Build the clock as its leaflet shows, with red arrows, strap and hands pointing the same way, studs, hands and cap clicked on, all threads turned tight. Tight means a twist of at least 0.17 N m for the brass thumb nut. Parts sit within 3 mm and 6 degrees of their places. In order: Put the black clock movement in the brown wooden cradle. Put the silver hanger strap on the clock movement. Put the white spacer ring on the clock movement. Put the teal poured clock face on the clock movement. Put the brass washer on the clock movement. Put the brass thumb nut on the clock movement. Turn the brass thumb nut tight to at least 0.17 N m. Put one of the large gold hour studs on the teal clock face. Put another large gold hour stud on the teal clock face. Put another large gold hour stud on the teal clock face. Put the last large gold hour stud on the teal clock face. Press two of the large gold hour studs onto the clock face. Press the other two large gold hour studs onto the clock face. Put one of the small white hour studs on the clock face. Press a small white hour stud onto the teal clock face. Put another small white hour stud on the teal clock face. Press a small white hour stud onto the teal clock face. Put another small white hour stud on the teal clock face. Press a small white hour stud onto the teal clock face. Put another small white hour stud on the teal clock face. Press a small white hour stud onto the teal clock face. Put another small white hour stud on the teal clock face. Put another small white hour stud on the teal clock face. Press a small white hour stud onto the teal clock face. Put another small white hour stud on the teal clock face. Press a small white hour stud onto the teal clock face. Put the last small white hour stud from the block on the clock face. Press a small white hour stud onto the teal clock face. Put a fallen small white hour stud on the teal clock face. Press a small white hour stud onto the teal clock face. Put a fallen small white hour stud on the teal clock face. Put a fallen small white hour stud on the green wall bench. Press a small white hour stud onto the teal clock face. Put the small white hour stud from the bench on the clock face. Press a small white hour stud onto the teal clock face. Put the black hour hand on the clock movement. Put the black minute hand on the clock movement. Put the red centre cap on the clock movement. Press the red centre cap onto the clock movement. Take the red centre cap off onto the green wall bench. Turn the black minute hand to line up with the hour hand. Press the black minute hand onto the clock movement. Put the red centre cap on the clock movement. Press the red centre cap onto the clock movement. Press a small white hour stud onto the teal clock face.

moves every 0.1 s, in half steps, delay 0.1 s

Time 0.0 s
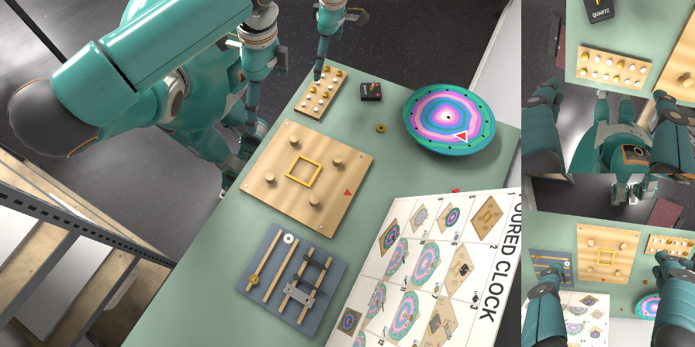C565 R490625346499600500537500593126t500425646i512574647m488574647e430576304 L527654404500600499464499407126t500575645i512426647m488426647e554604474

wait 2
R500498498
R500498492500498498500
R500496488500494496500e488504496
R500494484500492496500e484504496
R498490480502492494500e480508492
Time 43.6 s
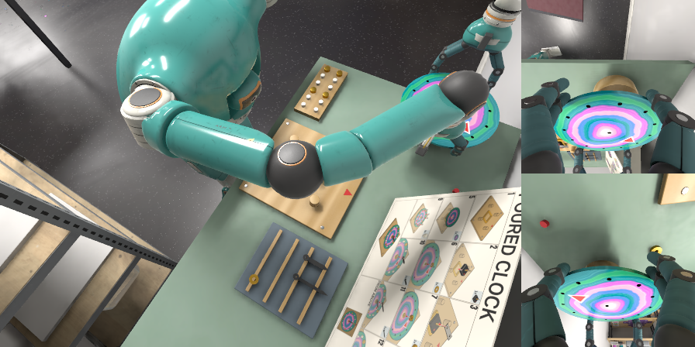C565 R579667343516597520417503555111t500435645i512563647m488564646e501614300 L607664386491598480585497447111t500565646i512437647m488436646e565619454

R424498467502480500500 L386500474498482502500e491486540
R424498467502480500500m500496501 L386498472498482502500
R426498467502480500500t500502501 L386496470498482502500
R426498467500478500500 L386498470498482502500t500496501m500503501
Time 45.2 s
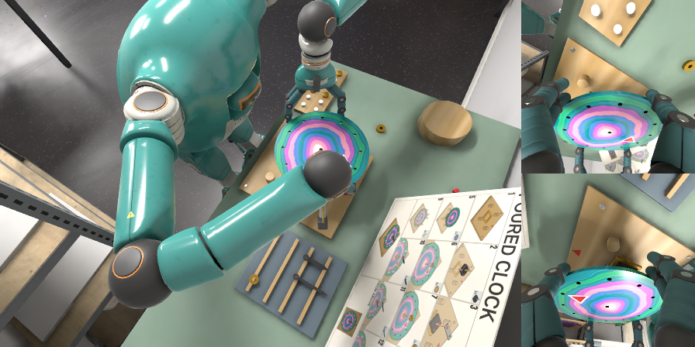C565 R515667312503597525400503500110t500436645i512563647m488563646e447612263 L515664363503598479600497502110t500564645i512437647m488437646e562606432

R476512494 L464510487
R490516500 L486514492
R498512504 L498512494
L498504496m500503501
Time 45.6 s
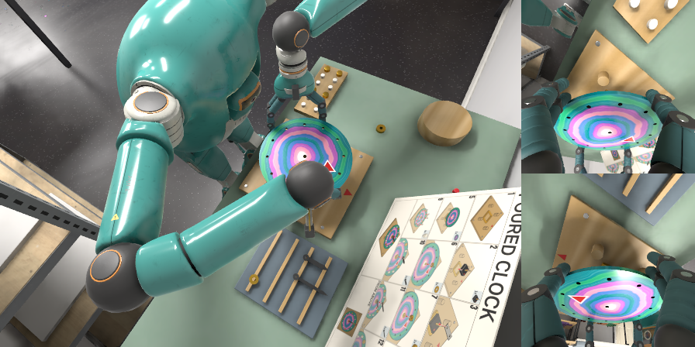C565 R509670310501597525400503495110t500436645i512563647m488563646e441612262 L506667361505598479600497507110t500564645i512437647m488437647e560605423

Rm500495502 L498498496
Rt500502501
hold
Lt500495501
Rm500494501
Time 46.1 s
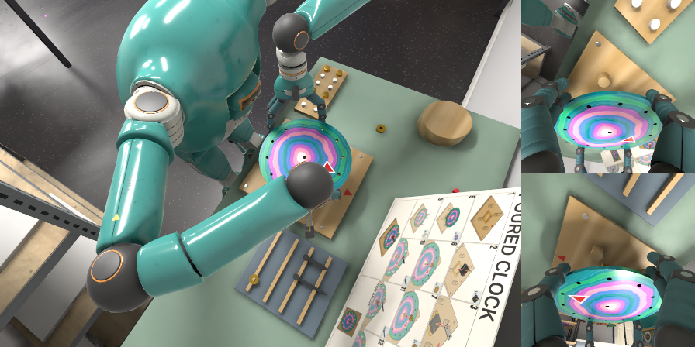C565 R509670310501597525400503495110t500436646i512563647m488564647e441613262 L506667361504598478600497507110t500564645i512437647m488437647e560605423

Rt500502500
R500502504 L500500496
R502508504500496502500 L498508494498498502500m500502500
R502516502500494502500 L494518494496496502500
R502522502e508498502 L496524494
R500526504t500503500e502500500 L498526496
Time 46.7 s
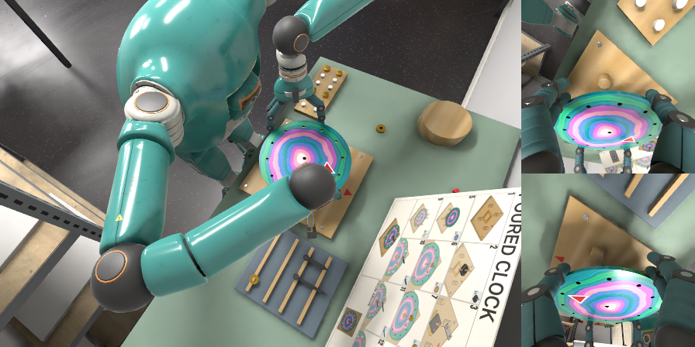C565 R509672310500597525400502492110t500436645i512563647m488563647e442613262 L506669361504597478600498509110t500564646i512437647m488437647e560607422

R500524504 L498522496
R500520504 L498518496t500496501
R500510504 L500508496
Rt500502501m500494501
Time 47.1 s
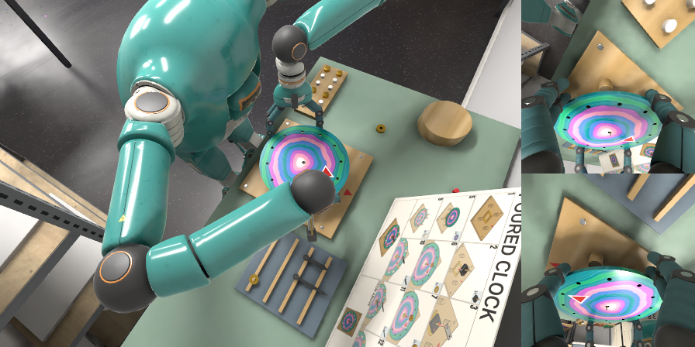C565 R509677309499597525400501492109t500436645i512563647m488563647e442614262 L505674361504597477600498510109t500564646i512437647m488437647e560610421

hold
Lt500497501
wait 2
R502500504 L502500494
Lt500497500
R502502504 L502502494
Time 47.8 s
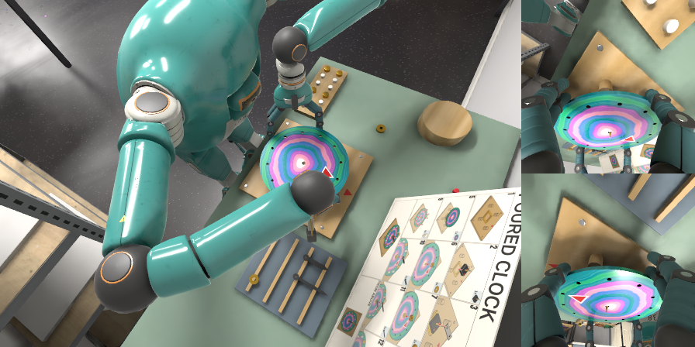C565 R509678309500597525400502492110t500436646i512563647m488563647e442614262 L505675360504597477600498510110t500564646i512437647m488437647e561610421

R500504504 L500502494
R500504502500500500500 L500502494
R500502502 L500502494
R500504504 L500502496
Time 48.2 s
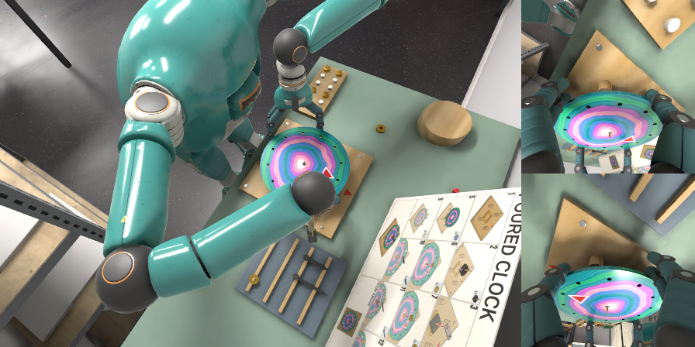C565 R510678309500597525400502492110t500436646i512563647m488563647e443615262 L506676360504597477600498510110t500564645i512437647m488437647e561611421

R500504508t500502501 L500502498m500502501e498494500
R500504506 L500502498
R498506504 L500504496
R498512502t500502500 L500510494
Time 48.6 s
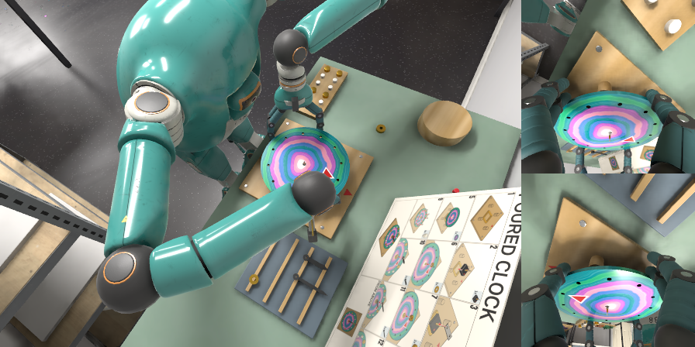C565 R510679310500597525400502492110t500436646i512563647m488563647e443615262 L506676360504597477600498510110t500564645i512437647m488437647e561610421

R500514502 L500512494
R500514504 L500512496
R500512504 L500510496
L500506496
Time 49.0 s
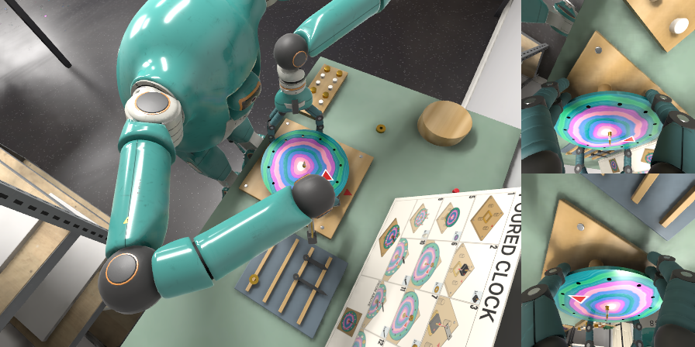C565 R510682309499597525400502492110t500436646i512563647m488563647e443616261 L506679360504597477600498510110t500564645i512437647m488437647e561612420

R500502504 Lm500502500
hold
Lt500497501
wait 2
R500502488t500509500i500492500m500498500 L498498512
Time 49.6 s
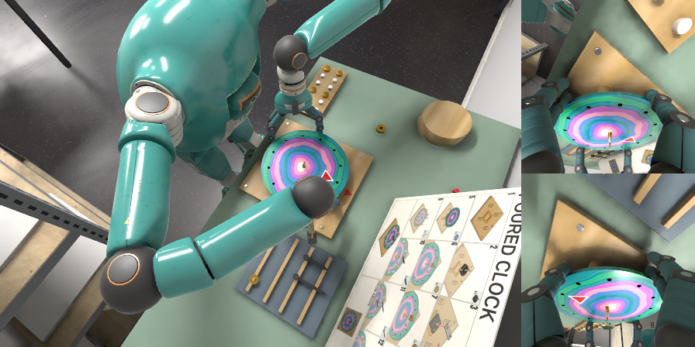C565 R510682309500597525400502492110t500436645i512563647m488563647e443616261 L506680360504597477600498510110t500564645i512437647m488438647e561613420

R502500474t500512500i500488500m500499500 L496494526m500501500
R502488478t500510500i500488500m500501500 L498476524m500499500
R500476490t500506500i500488500m500502500 L506456514502508500500t500501500
R498470498t500504500i500488496 L528450528506536494500t500502500
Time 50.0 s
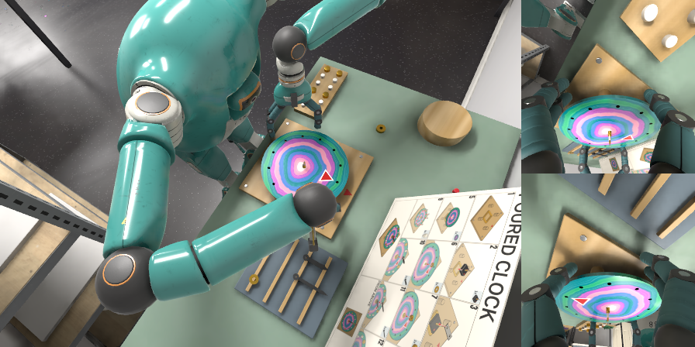C565 R510681306500597525400502492092t500447646i512551647m488562647e442616261 L505676364504597477600498508107t500561646i512437647m488438647e562611423

R496472498498498500500t500504500i500488492 L553456549510564488500
R488478486496490498500t500506500i500487485 L567468565512582486500t500502499
R476484472494482496500t500506499i500489488 L569478567512588486500
R469488464494478494500t500506497i500490492 L571480567512590486500
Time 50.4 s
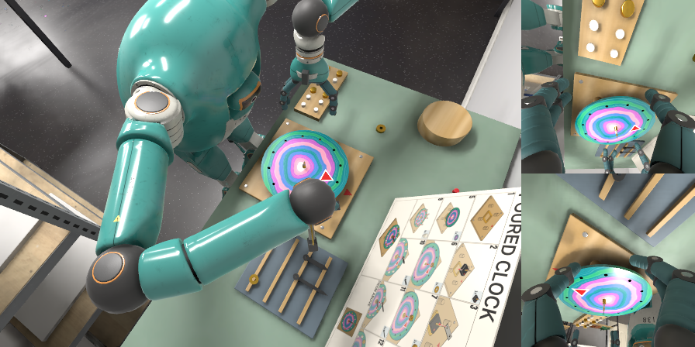C565 R508676303499597523401503487079t500452646i512534636m488563647e440614261 L517668376502598482592491461109t500564646i512437647m488438647e563608440

R467490464494476494500t500506494i500491497 L571480569512592488500
R467496462492474496500t500506493i500494499 L571482569512590490500
R465502461492474496500t500508490i500496500 L569484567512588492500
R463506459492474496500t500511489i500498500 L567484563510588492500
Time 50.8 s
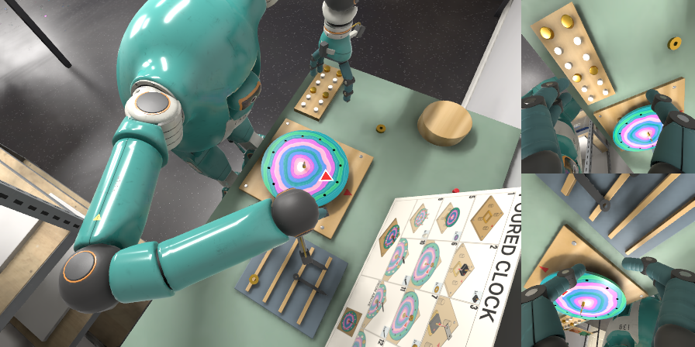C565 R501674295499598518405505469066t500461639i512525631m488563647e431612261 L532664391501599489547490412110t500564645i512437647m488438647e562610463

R463506457492472496500 L567482563510588494500
R463506457492470496500t500505496 L567482565510586496500
R461506457492470496500t500502499 L565484561510582498500
R461506455490470496500t500502500 L553488551508568498500
